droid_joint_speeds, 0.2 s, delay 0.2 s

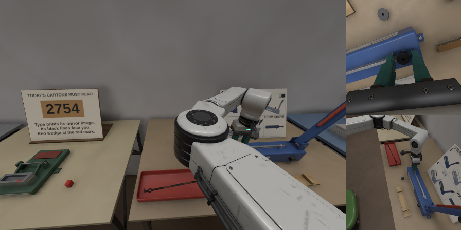R joints -22 87 93 77 -88 -87 -40, 854 -182 106, 0 0 -100, 26 97 0, 35. Torso joints 351. Base. Camera 530 180 513, 83 -14 -54, -17 -99 0

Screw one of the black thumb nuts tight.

[-0.01, 0.01, 0.03, 0.01, -0.03, 0.03, -2.04, 0.63, 0.005, 0.000, 0.000, 0.00]
